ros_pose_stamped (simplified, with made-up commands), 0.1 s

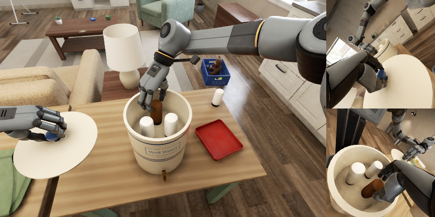R 503 57 278, -1 0 -100, -78 63 0, 46, tips 17 17 124, 26 79 125, 6 79 125, -13 40 65. L 344 334 291, 19 -25 -95, -34 89 -30, 25, tips 17 -27 123, 25 -68 125, 6 -68 125, -14 -62 121. Camera 128 5 679, 65 4 -76, 7 -100 0
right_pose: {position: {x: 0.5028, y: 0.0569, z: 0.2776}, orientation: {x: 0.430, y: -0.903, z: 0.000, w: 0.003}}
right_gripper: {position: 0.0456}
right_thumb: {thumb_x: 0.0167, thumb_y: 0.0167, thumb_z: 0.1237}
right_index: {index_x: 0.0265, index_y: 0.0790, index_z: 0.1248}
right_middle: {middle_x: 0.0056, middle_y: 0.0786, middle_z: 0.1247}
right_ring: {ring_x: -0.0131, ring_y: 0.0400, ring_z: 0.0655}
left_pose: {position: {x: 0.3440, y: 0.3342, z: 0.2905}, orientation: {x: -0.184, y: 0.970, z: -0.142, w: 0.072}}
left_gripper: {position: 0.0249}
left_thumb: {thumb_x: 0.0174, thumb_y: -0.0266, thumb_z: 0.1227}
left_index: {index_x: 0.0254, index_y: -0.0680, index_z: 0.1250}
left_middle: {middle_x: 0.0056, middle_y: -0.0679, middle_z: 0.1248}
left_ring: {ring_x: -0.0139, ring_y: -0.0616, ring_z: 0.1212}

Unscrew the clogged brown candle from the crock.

right_pose: {position: {x: 0.5022, y: 0.0569, z: 0.2730}, orientation: {x: 0.430, y: -0.903, z: 0.001, w: 0.002}}
right_gripper: {position: 0.0491}
right_thumb: {thumb_x: 0.0167, thumb_y: 0.0139, thumb_z: 0.1237}
right_index: {index_x: 0.0266, index_y: 0.0796, index_z: 0.1248}
right_middle: {middle_x: 0.0056, middle_y: 0.0797, middle_z: 0.1247}
right_ring: {ring_x: -0.0131, ring_y: 0.0401, ring_z: 0.0666}
left_pose: {position: {x: 0.3436, y: 0.3343, z: 0.2928}, orientation: {x: -0.184, y: 0.970, z: -0.142, w: 0.072}}
left_gripper: {position: 0.0100}
left_thumb: {thumb_x: 0.0215, thumb_y: -0.0536, thumb_z: 0.1137}
left_index: {index_x: 0.0235, index_y: -0.0474, index_z: 0.1180}
left_middle: {middle_x: 0.0056, middle_y: -0.0570, middle_z: 0.1206}
left_ring: {ring_x: -0.0141, ring_y: -0.0621, ring_z: 0.1212}
